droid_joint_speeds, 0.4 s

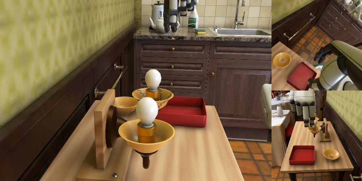R joints -25 4 90 -53 107 67, 527 167 318, -7 31 -95, 26 -91 -32, 68, tips 21 21 176, 34 110 178, 9 110 178, -14 57 93, -30 55 84. Torso joints 456. Camera 332 1119 413, 30 -90 -33, -95 -32 1

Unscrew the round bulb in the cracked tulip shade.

[-0.38, 0.56, -0.61, -0.06, 0.77, 1.58, 0.51, 0.000, 0.004, -0.001, 0.000, 0.000, 0.000, 0.000, 0.000, 0.000, 0.000, 0.000, 0.000, 0.000, 0.000, 0.000, 0.000]
